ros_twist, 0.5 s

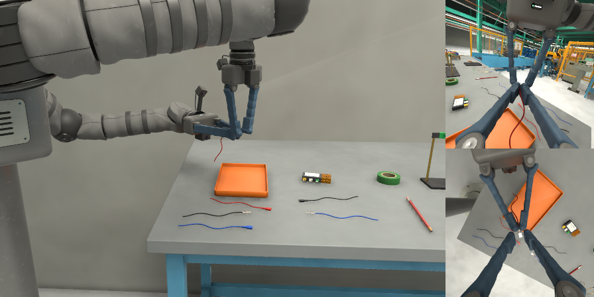R 569 -119 174, 1 0 -100, 100 0 1, 20. L 571 -89 158, 0 -100 0, -100 0 0, 0. Camera -83 -785 406, 63 72 -29, 75 -66 0

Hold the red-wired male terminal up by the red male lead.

right_twist: {linear: {x: -0.004, y: -0.070, z: 0.010}, angular: {x: 0.00, y: 0.00, z: -0.40}}
right_gripper: {position: 0.020}
left_twist: {linear: {x: 0.000, y: 0.000, z: 0.000}, angular: {x: 0.00, y: 0.00, z: 0.00}}
left_gripper: {position: 0.000}
